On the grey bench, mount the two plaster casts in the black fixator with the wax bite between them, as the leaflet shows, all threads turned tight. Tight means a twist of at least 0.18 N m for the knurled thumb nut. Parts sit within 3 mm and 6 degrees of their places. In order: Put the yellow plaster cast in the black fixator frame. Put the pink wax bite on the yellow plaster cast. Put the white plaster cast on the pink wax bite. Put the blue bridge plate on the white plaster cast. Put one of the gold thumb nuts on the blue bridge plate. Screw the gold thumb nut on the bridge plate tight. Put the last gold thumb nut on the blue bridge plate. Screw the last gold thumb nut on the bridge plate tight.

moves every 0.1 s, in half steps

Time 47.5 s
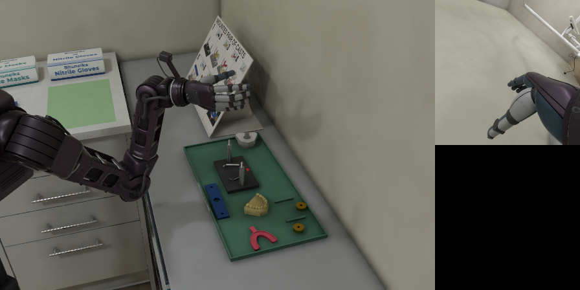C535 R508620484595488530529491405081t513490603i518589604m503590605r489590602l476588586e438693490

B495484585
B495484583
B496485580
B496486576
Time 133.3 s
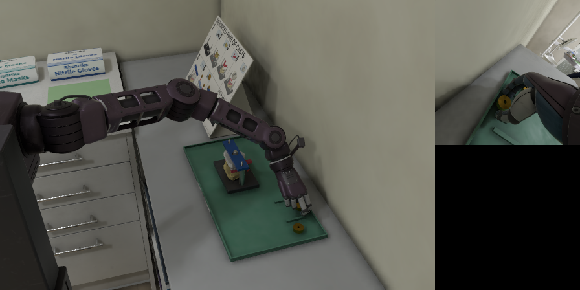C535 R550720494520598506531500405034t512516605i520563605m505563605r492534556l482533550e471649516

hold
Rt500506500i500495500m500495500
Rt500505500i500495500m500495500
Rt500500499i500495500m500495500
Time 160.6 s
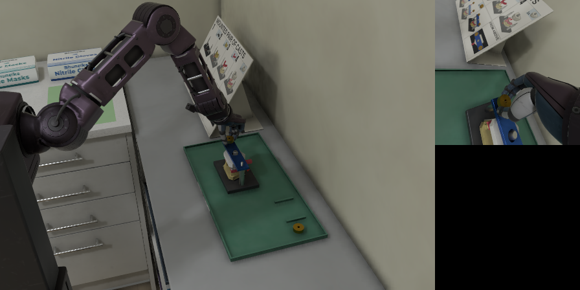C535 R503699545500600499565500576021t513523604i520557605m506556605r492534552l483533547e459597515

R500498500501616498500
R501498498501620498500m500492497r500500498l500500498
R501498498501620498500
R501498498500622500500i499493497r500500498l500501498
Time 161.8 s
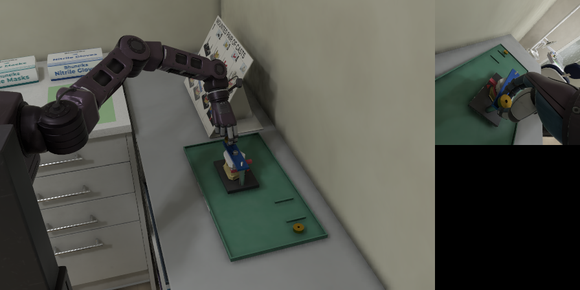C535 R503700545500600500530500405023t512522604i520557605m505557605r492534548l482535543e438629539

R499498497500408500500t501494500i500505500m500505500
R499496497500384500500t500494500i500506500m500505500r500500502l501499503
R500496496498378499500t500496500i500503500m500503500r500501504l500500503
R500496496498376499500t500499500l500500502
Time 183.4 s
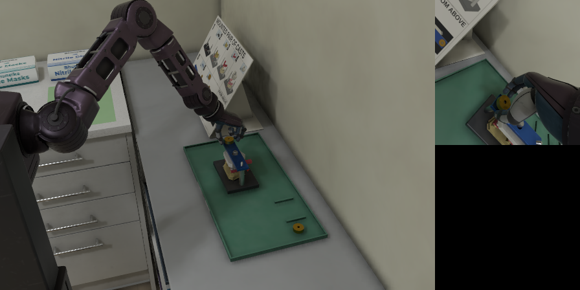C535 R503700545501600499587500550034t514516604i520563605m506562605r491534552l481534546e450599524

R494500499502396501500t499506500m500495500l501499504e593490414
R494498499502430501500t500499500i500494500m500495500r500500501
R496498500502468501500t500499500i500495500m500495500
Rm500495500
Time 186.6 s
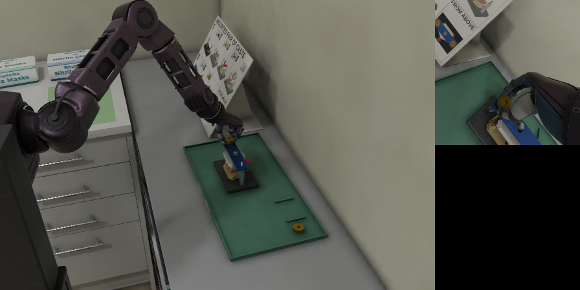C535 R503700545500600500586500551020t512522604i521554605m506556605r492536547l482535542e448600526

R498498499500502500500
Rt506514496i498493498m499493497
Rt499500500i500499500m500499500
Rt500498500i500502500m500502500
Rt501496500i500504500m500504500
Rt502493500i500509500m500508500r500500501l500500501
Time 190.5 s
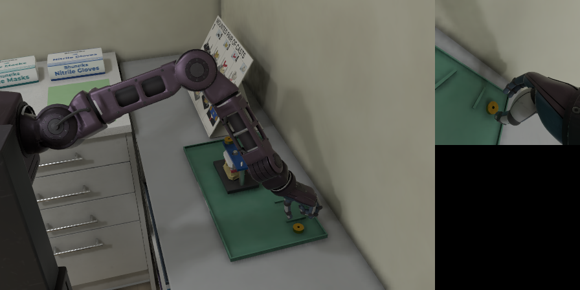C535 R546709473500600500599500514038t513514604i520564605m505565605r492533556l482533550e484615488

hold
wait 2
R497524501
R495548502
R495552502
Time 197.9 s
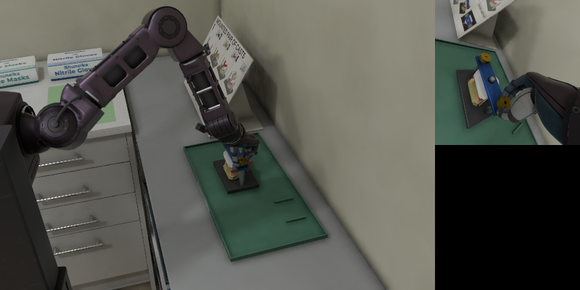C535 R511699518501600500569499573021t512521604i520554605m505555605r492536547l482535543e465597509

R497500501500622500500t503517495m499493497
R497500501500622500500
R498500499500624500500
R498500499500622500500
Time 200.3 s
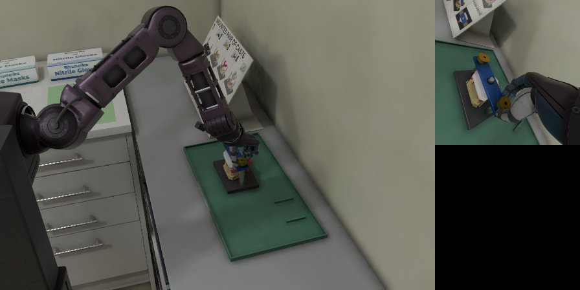C535 R511699518501600500558500581027t513519605i520558605m505558605r492533555l482533550e468597504

R497500497500468500500t499500500i500495500m500495500
Ri500494500m500499500
Rt500506498i500498499m500498499
Rt501514497i499497499m500496498r500501498l500500498
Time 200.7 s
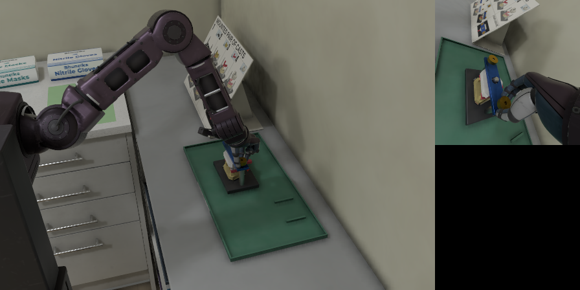C535 R511699518500600500546500589024t513519605i520555606m505556606r492533555l482533550e471597500

R499498497500524500500t501517496i499494498m500493498r500500497
R500498500500568500500t501515496m500493497
R499498502500604500500i499491497m500492497r500500498l501500498
R497498501498620499500t501516496r500500498
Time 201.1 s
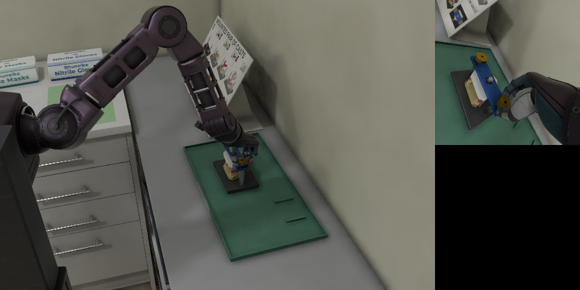C535 R511699517500600500576500565021t513521605i520555605m505555605r492534552l482533548e465596507

R498498499500620500500t501517495i498491497m499492497r500500498l501501498
R498498499500622500500r500500498l500500498
R499498497501622498500r500500498l500500498
R499498497501620498500
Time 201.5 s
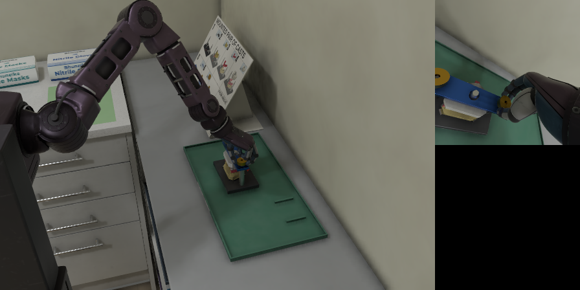C535 R512699517500600500599500488021t513521604i520555605m505555605r492534550l483533545e449601526

R498498499501620498500r500501498l500501498
R496498498500620500500e468576547
R496498498500622500500
R496498500500620500500
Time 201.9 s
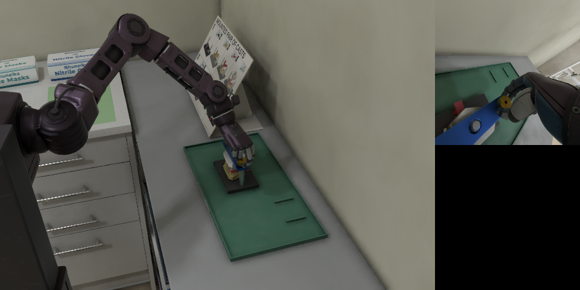C535 R512699517501600500559500419021t512522604i520555605m504555605r492534548l482534544e441615536

R496498498500594500500t501508498i500496499m500496499
R496498498500552500500t500499500i500499500m500499500
R496498498500492500500t500497500i500502500m500501500
R496498498500434500500t500495500i499504500m500503500
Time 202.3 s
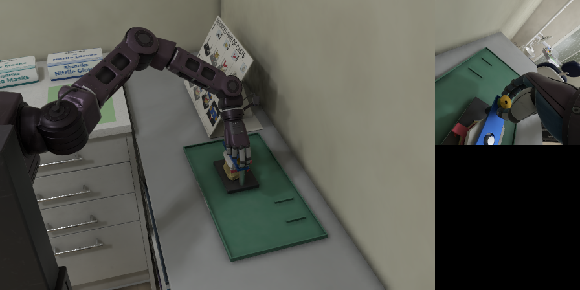C535 R512699517501600500523499403024t512520604i520556606m504557606r492534548l482534544e445622536

R496498498499394502500t500494500i499506500m500506500r500500502l500500501
R498498499499378502500t500496500i500506499m501506499r500499503
R499498497499376502500i500503500l500499504
R500498496498378499500m501501500l500499503
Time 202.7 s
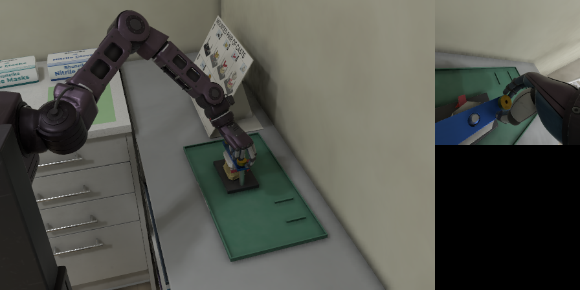C535 R511699518500600500583500445035t512516604i519563605m505563605r492534551l482534545e442609533

R497498497498378499500t500501500r500500502
R496500500500376500500l500500501
R496500500502376501500r500500502l500500501
R494500499502378501500l500500501e596470387
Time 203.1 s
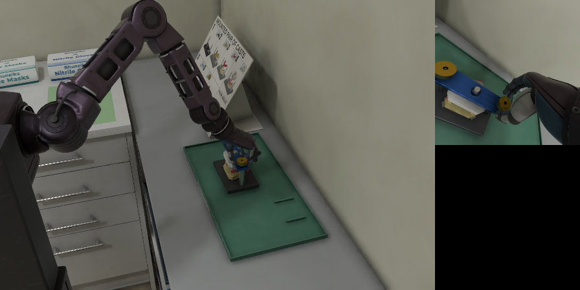C535 R512699518501600499597500523034t512516604i519562605m505563605r492534553l482533548e456598518

R494500499502378501500t500505500i501495500m500495500r500500503l500500503
R496500500502376501500e574502402
R495502498500402500500i500495500m500495500
R495502498499444502500t500499500i500494500m500495500
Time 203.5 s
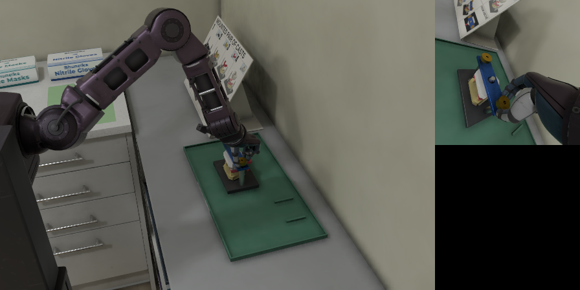C535 R512699517501600500553500585026t513519605i520558605m505558605r492534555l482533550e470597501

Ri500494500m500495500
Rt500501500i500499500m500499500
Rt501508499i499498499m500498499r500500499l501500499
R496498498501508498500t501514497i499495498m500495497r500500498l501500498
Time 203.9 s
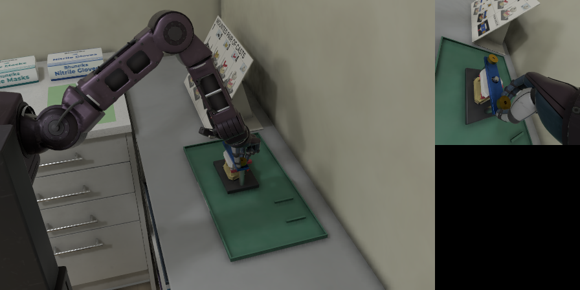C535 R512699518500600500546500589024t513519605i520556606m505556606r492534555l482533550e471597500

R496498498501546498500t501517495i499492497m499492496r500500497
R497498501500588500500t501515496l501500498
R497498501500616500500t501516496i499491497m499491497r500500498l500500498
R497498501500622500500r500500498
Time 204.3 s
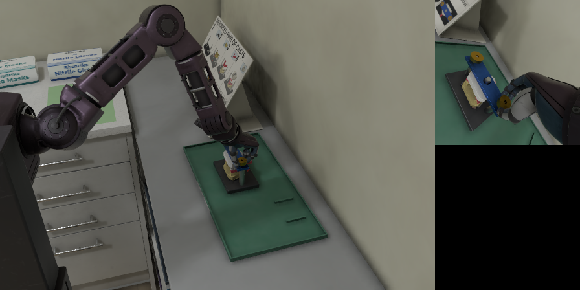C535 R511699517500600500576500565021t512521604i521555605m505555604r492534553l483533548e464596509

R497498501501620498500m500492498r500500498l500500498
R498496499501620498500t503516496i498492498r500500498
R498496499501620498500
R498498499500620500500r500500498l500500498
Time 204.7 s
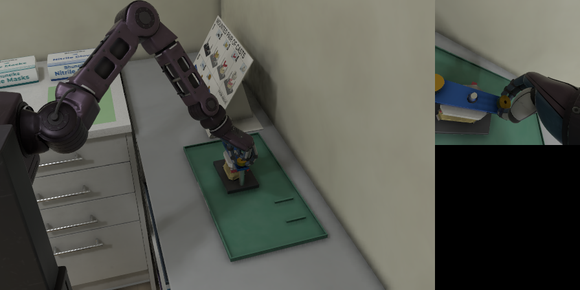C535 R511699517500600500598500479021t512521604i521554605m505554605r492533550l482533546e447603528

R497498501500622500500
R497498501500620500500e480580541
R497498501500620500500r499501499l500501499
R497498501500612500500t502512497i498493498m500494498
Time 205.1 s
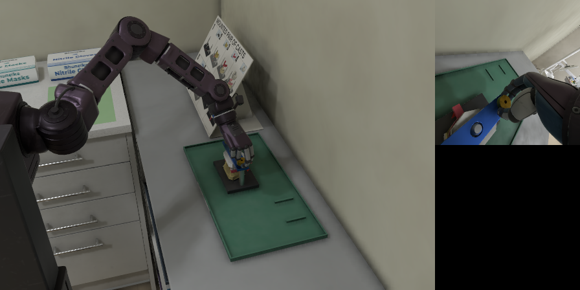C535 R511699517500600500550500413020t512522604i521555605m505555605r492533549l482533544e442617536

R497498501500574500500t501504499i499497499m500498499r500500499l501500500
R500498500500524500500t500498500i500501500m500501500r501499501l500499501
R498498499500460500500t500496500i500503500m500503500
R498498499500410500500t500494500i500504500m500504500
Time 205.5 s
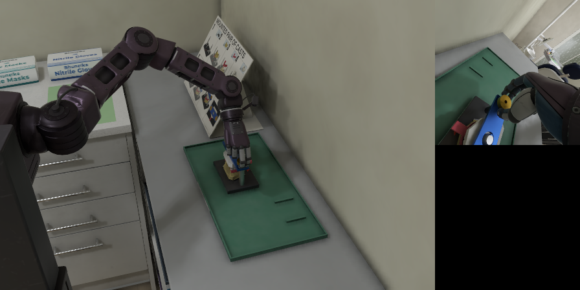C535 R511699517500600500529500404025t512520604i521557606m504557606r492533549l482533545e444621536

R498498499500384500500t500494500i500506500m500506500r499500503l500500502
R499496497500378500500t501497500m501505499l500500503
R502498496498376499500m501503500
R500498496498376499500t501501500i499500500m501500500r500500502
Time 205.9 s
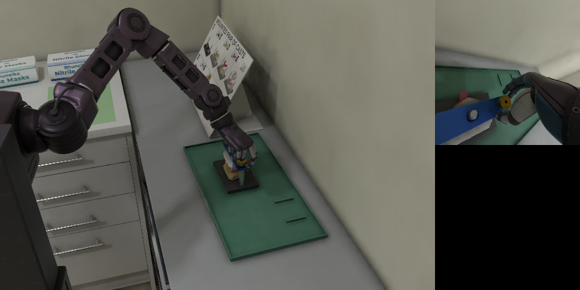C535 R511699517500600499589500454035t512515604i521563606m505563605r492533552l482533547e443607532

R498498499500378500500r500500502l500500501
R496498500502378501500l500500501
R496500500502378501500l501500501
R496500498502378501500t500505500i500494500m500495500r500501502l501500502e593478384
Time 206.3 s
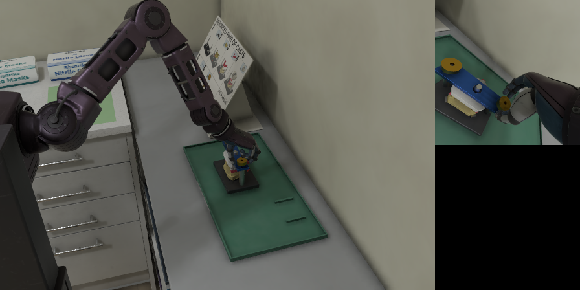C535 R512699518500600499594500533033t513516604i520562606m506562605r492533554l482533548e459597516

R496500498502378501500
R496502498500384500500i500494500m500495500e563508417
R496502498500422500500t500499500i500494500m500495500
Ri500494500m500495500
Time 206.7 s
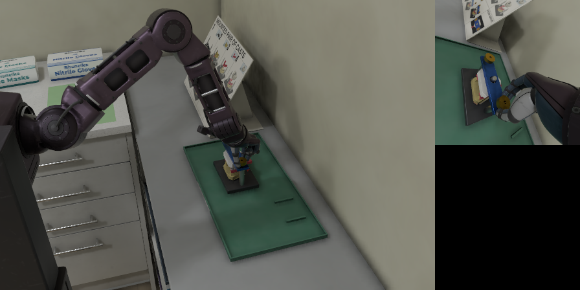C535 R512699517501600499549500587025t513519604i520557606m506557605r492534555l482533550e470597500

R496500500i500499500m500494500
Rt500502500i500497499m500499500
Rt501509499i499495498m500497498r500500499l500500499
R496500498500524500500t501515497i499491498m499494497r500500497l500500498
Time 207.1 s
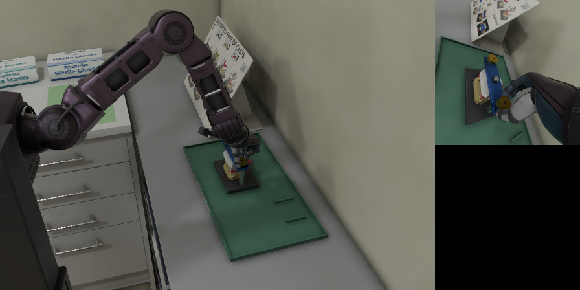C535 R512699518500600500546500589023t513519604i520555606m506555606r492534555l482533550e471597499

R498498499500568500500t501517496i499490497m499491496
R498498499500604500500l501500498
R496498498500618500500t502517496i498489497m500491497r500500498l501500498
R496498498501620498500r500500498
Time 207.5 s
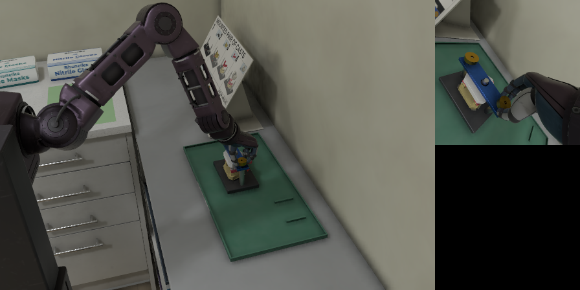C535 R512699518500600500588500548020t512521604i521553606m505554605r492534552l483533547e462596512

R496498498501622498500r500500498l500500498
R498498499501622498500
R498498499500622500500i498489496r500500498l500500498
R496498500500620500500
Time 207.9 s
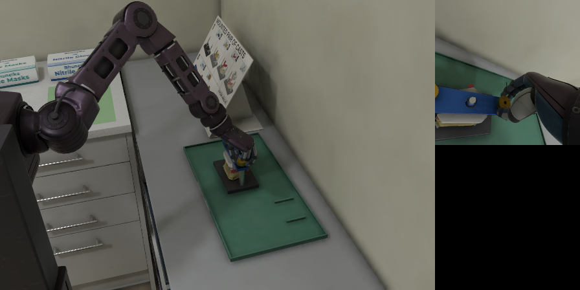C535 R512699517500600500595500468020t512521605i521553606m505554606r492534550l482533545e446604529

R497500501500620500500e465580550
R497500503500620500500t502517495r500501498l500501499
R497498503500620500500
R497498503500596500500t502508498i499494498m500495498r500500499
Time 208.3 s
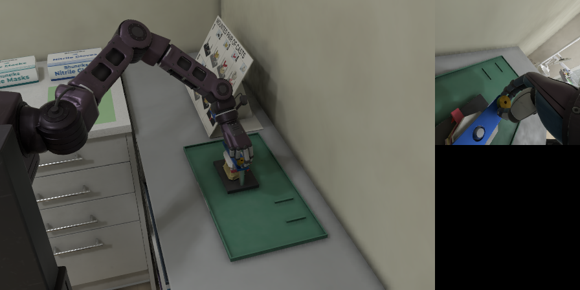C535 R511699517500600500541500409020t512522604i521554606m505554606r492534548l482534544e443619536

R497498501500552500500t500499500i500499500m500499500r500499501l500499501
R497500501501490498500t500497500i500501500m500501500
R497500501500432500500t500495501i499503500m500503500
R499498502500394500500t501492500i500509499m500508499r500500501l500500501
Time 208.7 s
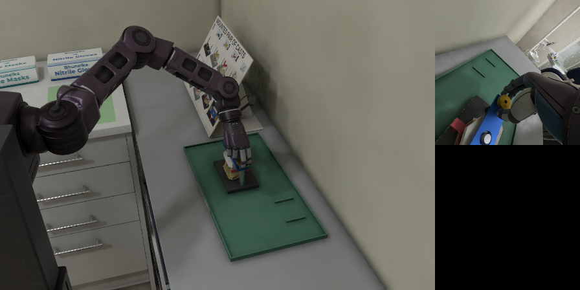C535 R511699517500600500529499404024t512519604i522556606m505556606r492533549l482533545e443620536

R500496500500380500500t501496500i499508499m500508499r500500502l500500501
R501496498500376500500t501499500i499506499m500506499r500501504l500501503
R502496496498376499500i499501500m500501500r500500504l500500503
R501496498500376500500l500500503
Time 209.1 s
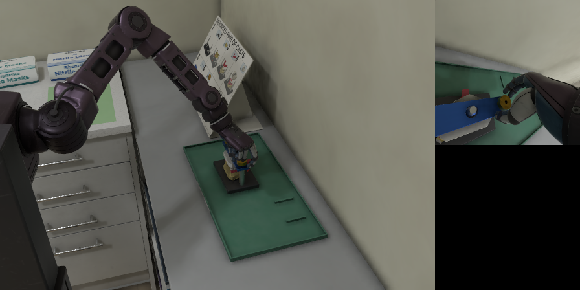C535 R512699517500600499593500462037t513515605i520564605m505564605r492534553l482533547e445606531

R497498501500376500500t500501500i500498500m500498500
R496500500502378501500r500500502l500500501
R496500500502378501500l500500501
R496500500502376501500t500506500i500495500m500495500e591482379
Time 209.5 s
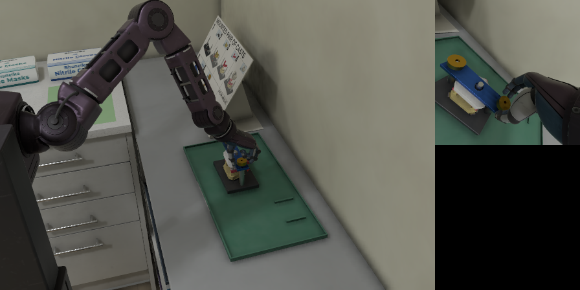C535 R512699517500600499591500542034t513516605i520563605m505563605r492533555l482533549e461596513

R495500502503376499500e577498390
R494500499503402499500t500506500i500495500m500495500e551512435
R494500499502446501500t500500499i500495500m500495500
R495500502499480502500i500495500m500495500
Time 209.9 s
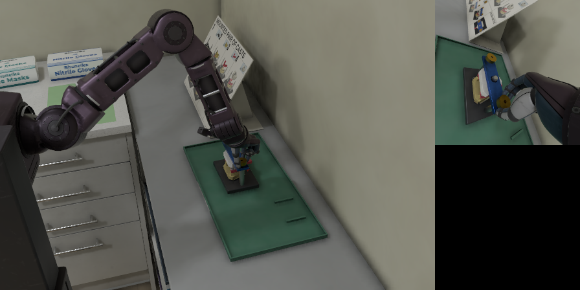C535 R511699517501600500548500588025t513520605i520557605m505557605r492533555l482533550e471597499

Rt499503499i499500500m500499500
Rt500511498i499499499m500499499r499500499
Rt501518496i499497499m500496498r500500498l501500498
Rt502519495i499493498m500493497r500500497
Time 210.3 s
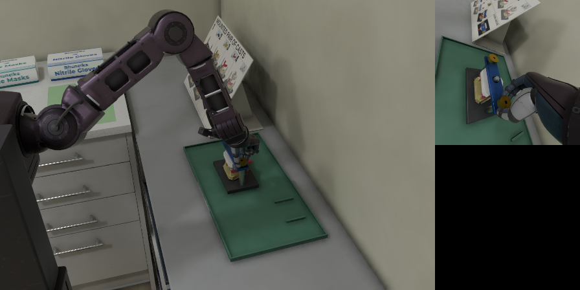C535 R511699517500600499546501589022t513522604i520556605m505557605r492533555l482533549e471597499

R499498502501524498500t501511498i500495499m500495498
R499498502501568498500r500500498l501500498
R499498502500604500500t501512497m500494498r500500498
R497498501500620500500i499496499r500500498l500500498
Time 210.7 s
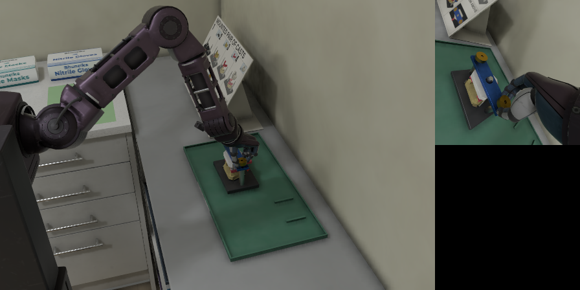C535 R511699517500600500576500565022t513522605i520555605m505556605r492533552l483533547e466596506

R497498501500620500500t502514496i499495499r500500498l500500498
R499498502501620498500t502516495i499494498m499494497r500500498
R500498500501622498500t503517495m499493497r500500498l500501498
R498498499501624498500
